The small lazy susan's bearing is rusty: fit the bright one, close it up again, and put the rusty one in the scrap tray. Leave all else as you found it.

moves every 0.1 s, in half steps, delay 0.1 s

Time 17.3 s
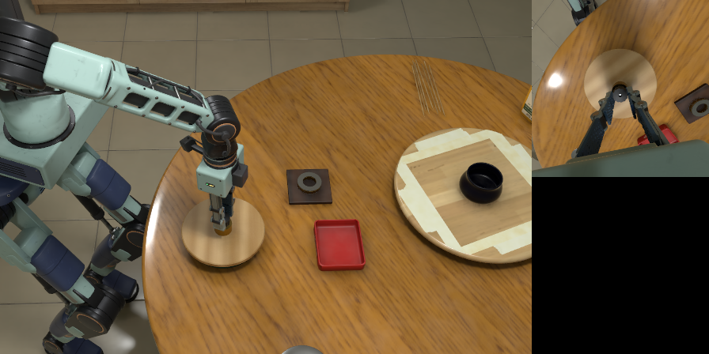C551 R480789454500600500526500596029e410668435

R498496499500490500500
hold
hold
R498496499500500500513
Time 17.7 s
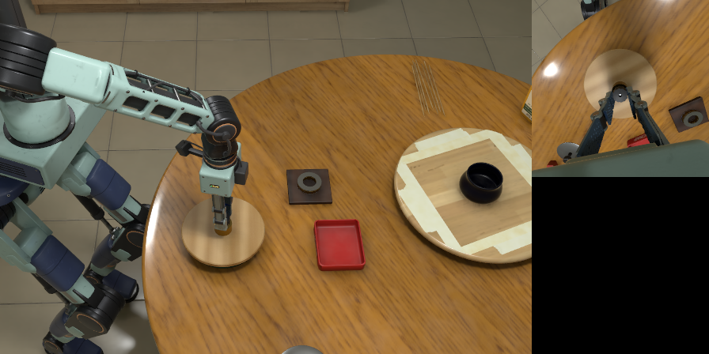C551 R480789454500600500519500598028e409669435

hold
hold
hold
R500500500500518500500
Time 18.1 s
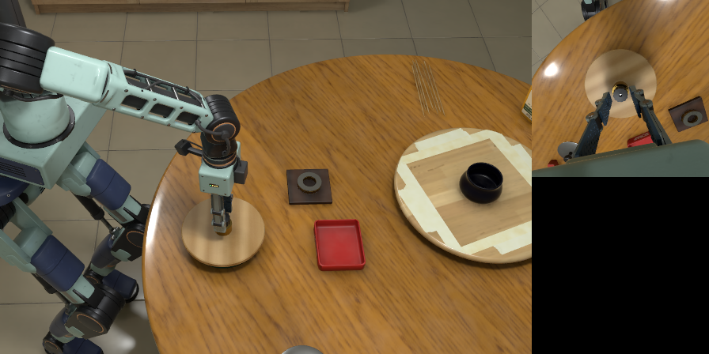C551 R479788454500600500519500598042e409668435

R499500502500552500500
R501500502500580500500
R500502500500598500500
R500502500501606498500
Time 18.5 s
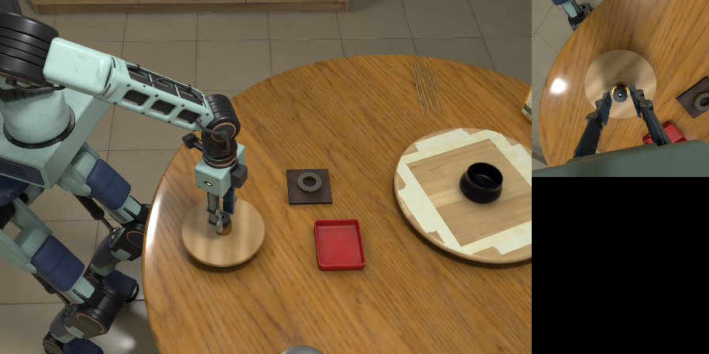C551 R479788454500600500560500580042e411664441

R500500500501608498500
R500500500500610500500
R501500498500610500500
R500500500501608498500e512486532
